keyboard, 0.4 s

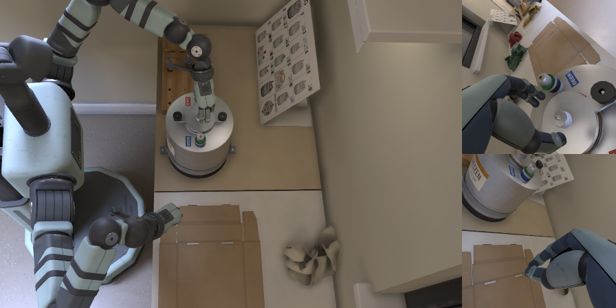R -61 1216 329, 0 100 0, 74 0 68, 0, tips 13 37 104, 14 46 105, 5 37 57, -8 35 50. L 20 1212 666, 0 100 1, -27 -1 96, 50, tips 13 -8 104, 20 -71 105, 5 -70 105, -8 -34 55. Base. Camera 2264, 8 91 40, 100 -9 0

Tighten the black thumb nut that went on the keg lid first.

L> a41 r2 q30
